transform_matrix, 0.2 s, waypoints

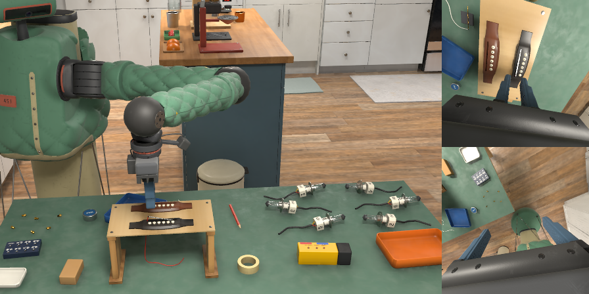R 539 70 383, 0 0 -100, 0 -100 0, 110. L 752 601 204, 1 1 -100, 98 19 1, 21. Camera 1779 874 834, -90 -10 -43, -10 99 0
right matrix: 1.000 0.000 -0.002 0.539 0.000 -1.000 -0.003 0.070 -0.002 0.003 -1.000 0.383; gripper: 0.110
left matrix: -0.193 0.981 0.011 0.752 0.981 0.193 0.012 0.601 0.009 0.013 -1.000 0.204; gripper: 0.021

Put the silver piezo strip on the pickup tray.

right matrix: 1.000 0.000 -0.001 0.539 0.000 -1.000 -0.001 0.070 -0.001 0.001 -1.000 0.383
left matrix: -0.205 0.979 -0.001 0.754 0.979 0.205 0.000 0.601 0.001 -0.001 -1.000 0.204
